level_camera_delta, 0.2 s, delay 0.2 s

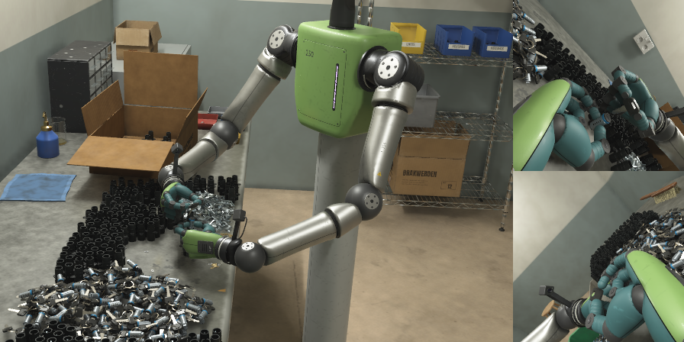R -127 705 1549, 76 9 -64, -64 -8 -77, 8, tips 17 30 107, 18 61 108, 6 44 67, -10 41 60, -21 41 54. L -140 759 1565, -29 2 96, 96 -3 29, 1, tips 17 -34 107, 19 -56 107, 7 -45 63, -10 -43 56, -22 -42 51. Camera 865, 2 36 93, 100 -4 0

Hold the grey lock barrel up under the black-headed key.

R505488496486511502497t500501499i500497499m500500500r500500500l501500500 L502492500501510487499t501496497i500504498m500500500r500500500l500500500
